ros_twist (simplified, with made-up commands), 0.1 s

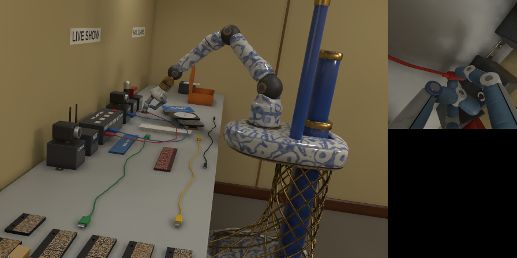R 636 -197 36, 50 0 -87, 87 0 50, 21, tips 0 28 102, 11 6 146, -12 7 147. Base. Camera 254 1697 508, 7 -96 -27, -99 -10 12

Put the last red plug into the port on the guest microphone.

twist: {linear: {x: -0.016, y: 0.001, z: 0.019}, angular: {x: -0.03, y: 0.19, z: -0.17}}
gripper: {position: 0.006}
thumb: {thumb_x: 0.000, thumb_y: 0.000, thumb_z: 0.000}
index: {index_x: 0.000, index_y: 0.000, index_z: 0.000}
middle: {middle_x: 0.000, middle_y: 0.000, middle_z: 0.000}
cmd_vel: {linear: {x: 0.000, y: 0.000}, angular: {z: 0.00}}
